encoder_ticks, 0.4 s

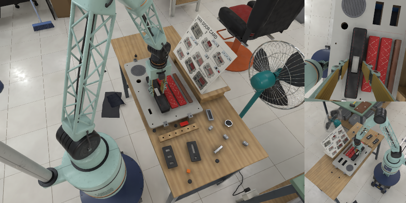R joints 63 22 133 0 25 -64, 265 -469 96, 0 0 -100, 0 -100 0, 55. Torso joints 30. Base. Camera -403 -177 1036, 53 -20 -82, -36 -93 0
2770,2300,3562,2050,2330,1325,55,30,0,0,2048

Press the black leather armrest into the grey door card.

2770,2309,3567,2050,2316,1325,42,30,0,0,2048
